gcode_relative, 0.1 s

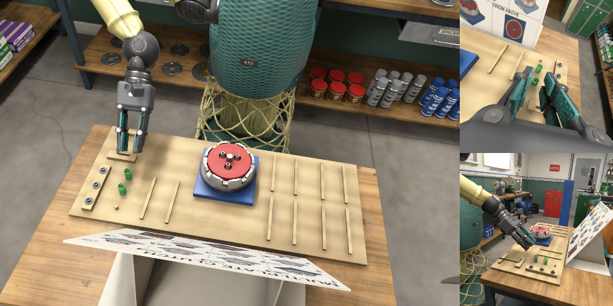R 693 -204 100, 76 10 -65, 14 -99 1, 24. Camera 1171 104 752, -62 -8 -78, -23 97 8

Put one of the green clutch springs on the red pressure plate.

G91 G1 X6.9 Y-0.6 Z-5.6 A0.0 B0.0 C0.0 S25.9
